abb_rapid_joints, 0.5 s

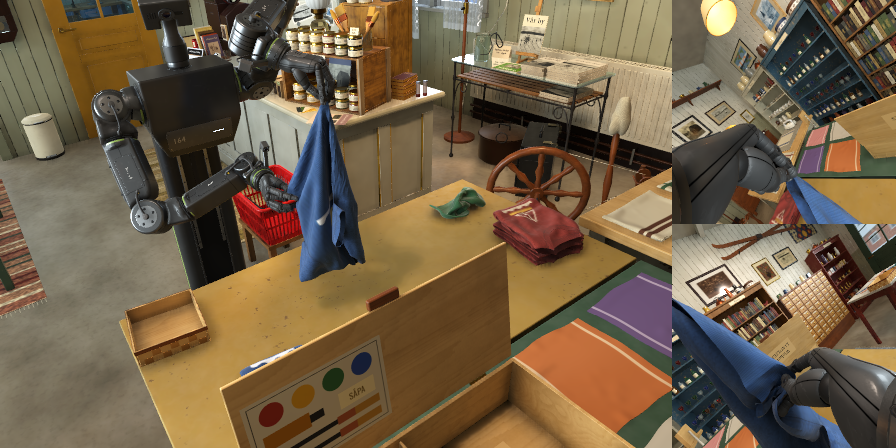R joints 34 4 -63 105 -42 -74 147, 543 97 327, 75 65 -14, 66 -75 4, 0, tips 18 60 93, 17 72 108, 4 28 100, -11 57 103, -23 58 91. L joints 142 6 -135 74 89 -79 94, 637 140 571, 28 26 -92, -69 -61 -39, 0, tips 10 -40 103, 18 -38 104, 3 -43 106, -11 -38 102, -23 -40 92. Torso joints 828. Base. Camera 1544 -347 888, -75 41 -52, 51 85 -8
T_ROB_R: MoveAbsJ [33.8,4.1,-63.3,105.1,-42.4,-74.2,146.8], vmax, fine, tool0;
T_ROB_R: g_MoveTo 0.0;
T_ROB_R: Set_thumb [18.1,60.1,93.3];
T_ROB_R: Set_index [17.4,72.2,107.8];
T_ROB_R: Set_middle [4.5,28.3,99.7];
T_ROB_R: Set_ring [-10.9,56.6,102.5];
T_ROB_R: Set_little [-23.1,58.2,91.5];
T_ROB_L: MoveAbsJ [141.8,5.9,-135.4,73.8,89.3,-79.2,93.6], vmax, fine, tool0;
T_ROB_L: g_MoveTo 0.0;
T_ROB_L: Set_thumb [10.1,-39.8,102.9];
T_ROB_L: Set_index [17.7,-37.6,103.9];
T_ROB_L: Set_middle [3.3,-42.7,105.8];
T_ROB_L: Set_ring [-10.5,-38.5,102.4];
T_ROB_L: Set_little [-23.0,-40.1,92.1];
Set_torso [827.8];
Set_base [0.0,0.0,0.0];

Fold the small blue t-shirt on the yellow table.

T_ROB_R: MoveAbsJ [33.9,9.8,-61.8,111.7,-37.0,-73.2,136.7], vmax, fine, tool0;
T_ROB_R: Set_thumb [18.1,70.3,84.7];
T_ROB_R: Set_index [17.3,60.3,107.8];
T_ROB_R: Set_middle [4.5,27.3,99.1];
T_ROB_R: Set_ring [-10.4,57.1,102.5];
T_ROB_R: Set_little [-23.1,58.3,91.5];
T_ROB_L: MoveAbsJ [144.0,10.1,-134.6,80.4,86.8,-74.6,93.0], vmax, fine, tool0;
T_ROB_L: Set_thumb [19.2,-73.7,78.0];
T_ROB_L: Set_index [15.1,-19.3,92.3];
T_ROB_L: Set_middle [4.4,-29.3,98.1];
T_ROB_L: Set_ring [-10.5,-39.1,102.2];
